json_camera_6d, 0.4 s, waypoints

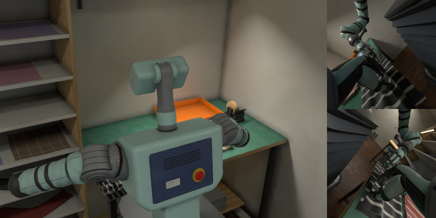R -57 297 1650, -16 92 37, -86 5 -50, 30, tips 13 18 105, 17 61 106, 3 61 105. L -180 328 1582, 11 86 50, -87 32 -36, 29, tips 11 -19 105, 18 -61 105, 3 -60 106. Base. Camera 1013, 2 -90 -44
{"right": {"position": [-0.057, 0.297, 1.650], "rotation": [0.477, 0.397, -0.785, -0.864, 0.049, -0.500], "gripper": 0.030, "thumb": [0.013, 0.018, 0.105], "index": [0.017, 0.061, 0.106], "middle": [0.003, 0.061, 0.105]}, "left": {"position": [-0.180, 0.328, 1.582], "rotation": [0.474, 0.401, -0.784, -0.874, 0.323, -0.363], "gripper": 0.029, "thumb": [0.011, -0.019, 0.105], "index": [0.018, -0.061, 0.105], "middle": [0.003, -0.060, 0.106]}, "base": [0.000, 0.000, 0.000]}

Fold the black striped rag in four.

{"right": {"position": [-0.054, 0.300, 1.651], "rotation": [0.477, 0.396, -0.785, -0.864, 0.049, -0.501], "gripper": 0.037, "thumb": [0.013, 0.011, 0.105], "index": [0.018, 0.061, 0.105], "middle": [0.004, 0.061, 0.105]}, "left": {"position": [-0.178, 0.331, 1.580], "rotation": [0.474, 0.399, -0.785, -0.874, 0.325, -0.362], "gripper": 0.030, "thumb": [0.014, -0.018, 0.104], "index": [0.018, -0.061, 0.106], "middle": [0.003, -0.060, 0.106]}, "base": [0.000, 0.000, 0.000]}
